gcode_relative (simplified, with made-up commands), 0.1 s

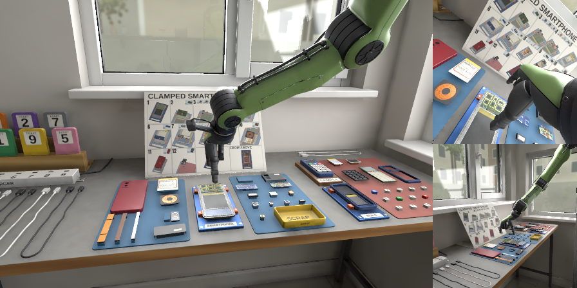R 282 -547 78, 0 0 -100, 0 -100 0, 67, tips 15 -9 123, 15 102 125, 6 44 74, -10 40 66. Base. Camera 383 94 375, -16 -93 -32, -99 17 2

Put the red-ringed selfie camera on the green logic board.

G91 G1 X-3.7 Y-0.3 Z-1.7 A-0.2 B0.4 C2.8 S44.3
M100 (thumb) 0.1 2.6 -3.6
